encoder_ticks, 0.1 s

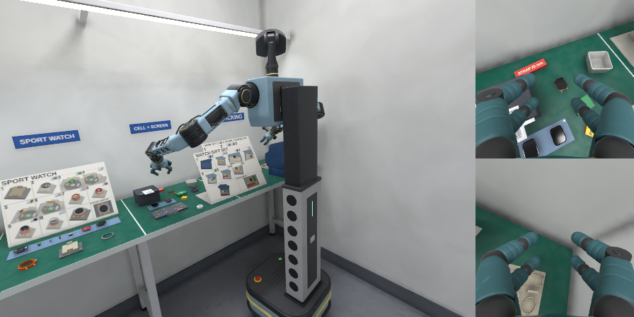R joints -24 65 -2 107 4 -33 124, 507 -474 207, 80 -22 -55, 9 -87 49, 41, tips 19 -28 131, 19 29 131, -19 29 131, -19 -29 131. L joints 8 59 -16 74 103 -43 31, 546 432 176, 63 -39 -67, -52 -85 1, 46, tips 19 31 131, 19 -31 131, -19 -31 131, -19 31 131. Torso joints 864. Base. Camera -662 972 506, 70 -67 -23, -70 -71 -8
1772,2786,2031,3267,2090,1669,3454,41,19,-28,131,19,29,131,-19,29,131,-19,-29,131,2141,2721,1861,2894,3222,1560,2401,46,19,31,131,19,-31,131,-19,-31,131,-19,31,131,864,0,0,2048

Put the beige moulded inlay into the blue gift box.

1803,2685,2000,3290,2252,1506,3490,41,19,-29,131,19,28,131,-19,28,131,-19,-28,131,2142,2720,1860,2893,3222,1559,2400,46,19,31,131,19,-31,131,-19,-31,131,-19,31,131,864,0,0,2048
